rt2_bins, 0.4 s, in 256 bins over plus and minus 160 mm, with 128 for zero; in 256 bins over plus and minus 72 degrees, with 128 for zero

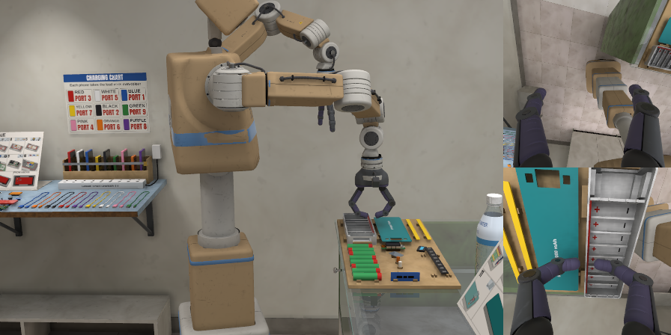R 427 -140 48, 1 -1 -100, -97 24 -1, 19, tips 0 -18 130, 0 17 131. L 396 219 267, 0 0 -100, 0 -100 0, 126, tips 0 75 146, 0 -74 147. Base. Camera -163 -1765 580, 15 97 -22, 99 -16 -3

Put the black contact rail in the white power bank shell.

0 141 75 135 128 128 128 217 128 128 128 128 128 128 128 128 128 128 128 128 0 128 128 128 128 128 128 128 128 128
